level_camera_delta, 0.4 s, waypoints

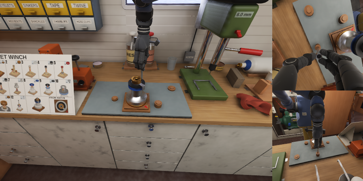R 34 339 639, -1 100 -1, -45 -2 -89, 8, tips 0 -15 176, 15 16 178, -15 14 178. Camera 499, 0 63 77, 100 0 0

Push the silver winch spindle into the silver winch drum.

R494430468500462499492t500511495i500491497m500493498
